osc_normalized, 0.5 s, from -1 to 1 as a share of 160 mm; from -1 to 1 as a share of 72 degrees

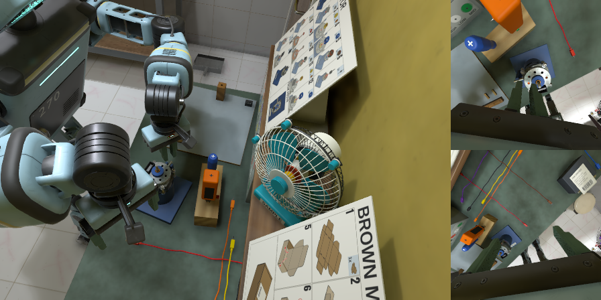R 534 -346 382, 0 -1 -100, -47 -88 1, 102. L 490 -81 226, 1 0 -100, -61 -79 -1, 15. Base. Camera 727 -528 943, -11 58 -81, 95 30 9

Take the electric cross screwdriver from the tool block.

[0.244, 0.661, -0.329, 0.003, 0.003, -0.282, -0.62, -0.040, 0.807, -0.130, -0.001, 0.003, 0.171, 0.62, 0.000, 0.000, 0.000]
